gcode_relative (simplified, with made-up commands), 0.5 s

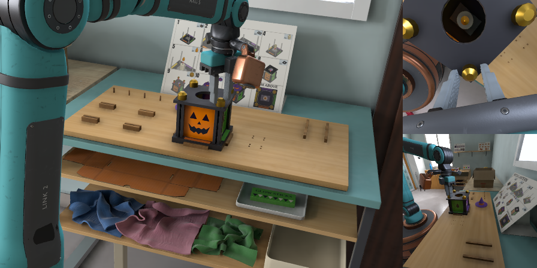R 667 -154 165, 0 -1 -100, 83 -56 1, 34. Camera -422 -457 607, 86 27 -44, 33 -94 7

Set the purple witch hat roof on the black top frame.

G91 G1 X83.3 Y58.9 Z17.5 A0.5 B0.1 C14.3 S33.7
